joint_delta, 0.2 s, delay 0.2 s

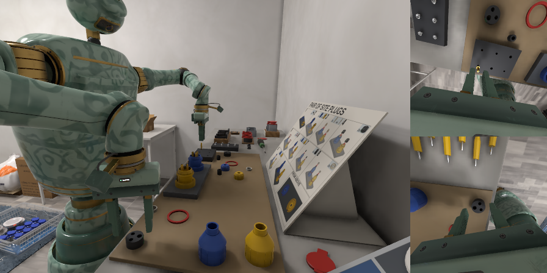R joints 102 72 -111 131 102 -89 157, 369 -303 49, 1 0 -100, -94 -34 -1, 49. L joints 121 67 -124 131 111 -87 88, 381 288 89, 0 -1 -100, 0 -100 1, 17. Torso joints 270. Camera 572 -614 303, -19 96 -22, 98 19 -1

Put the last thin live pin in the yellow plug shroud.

R500499500499500500500500 L479494496494474516500500
